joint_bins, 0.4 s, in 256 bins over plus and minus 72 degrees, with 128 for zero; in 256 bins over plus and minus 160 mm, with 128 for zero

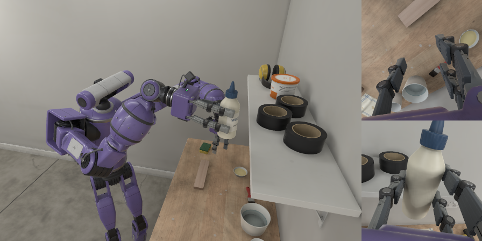R joints 105 15 -21 77 -149 71 28, 667 219 736, 81 57 -14, 58 -82 0, 53. L joints 127 121 -114 113 -79 91 -146, 344 496 306, 0 0 -100, -35 94 0, 61. Torso joints 537. Camera 1105 -213 1064, -74 45 -50, 52 85 0

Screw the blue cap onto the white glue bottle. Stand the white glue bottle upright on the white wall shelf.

137 120 125 97 128 108 121 89 128 128 128 128 128 128 128 120 128
